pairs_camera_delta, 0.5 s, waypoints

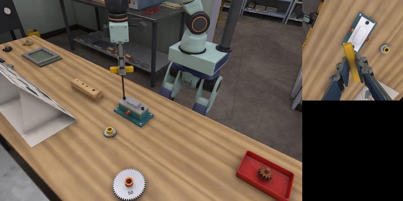R -112 -125 762, -2 78 63, 14 62 -77, 17. Base. Camera 596, 3 -78 -63

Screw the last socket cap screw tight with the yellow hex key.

position x=+0 y=+9 z=+7 rotation rx=-0.8 ry=+20.8 rz=+16.8 grip=-16 | base forward=+0 left=+0 turn_left=+0.0
